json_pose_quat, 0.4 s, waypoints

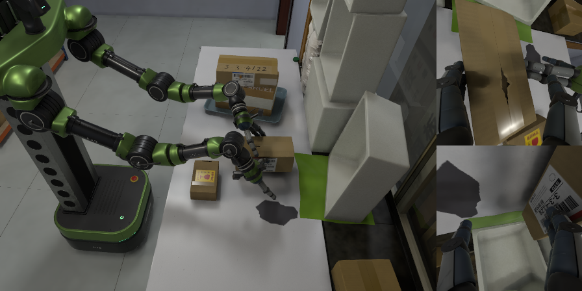R 893 -261 849, 55 36 -76, -25 93 26, 126, tips 0 -75 146, 12 70 148, -12 69 149. L 855 -138 897, 56 -42 -72, -21 -91 37, 126, tips 0 75 145, 12 -78 145, -12 -79 145. Camera 777 -1039 1845, -6 68 -73, 100 8 -1
{"right": {"position": [0.893, -0.261, 0.849], "rotation": [0.306, -0.077, 0.934, 0.166], "gripper": 0.126, "thumb": [0.000, -0.075, 0.146], "index": [0.012, 0.070, 0.148], "middle": [-0.012, 0.069, 0.149]}, "left": {"position": [0.855, -0.138, 0.897], "rotation": [0.213, 0.925, -0.043, 0.311], "gripper": 0.126, "thumb": [0.000, 0.075, 0.145], "index": [0.012, -0.078, 0.145], "middle": [-0.012, -0.079, 0.145]}}

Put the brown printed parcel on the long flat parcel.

{"right": {"position": [0.894, -0.237, 0.863], "rotation": [0.306, -0.081, 0.933, 0.170], "index": [0.012, 0.095, 0.135], "middle": [-0.012, 0.095, 0.134]}, "left": {"position": [0.853, -0.132, 0.911], "rotation": [0.228, 0.922, -0.055, 0.309], "gripper": 0.120, "index": [0.012, -0.048, 0.153], "middle": [-0.012, -0.048, 0.153]}}
